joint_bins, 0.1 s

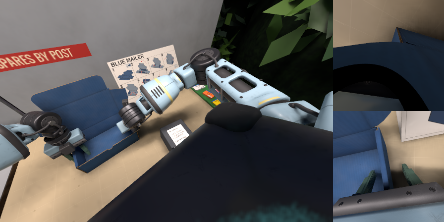R joints 112 31 -112 111 -130 68 -87, 520 -117 26, 48 1 -87, 1 -100 0, 70. L joints 110 20 -107 75 -78 79 -127, 525 117 18, -20 0 -98, 1 -100 -1, 40. Torso joints 447. Base. Head -40 48. Camera 150 -50 508, 51 -43 -74, -64 -77 0

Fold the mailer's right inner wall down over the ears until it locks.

131 129 130 131 130 131 128 162 131 131 128 136 124 126 133 92 128 128 128 128 128 128
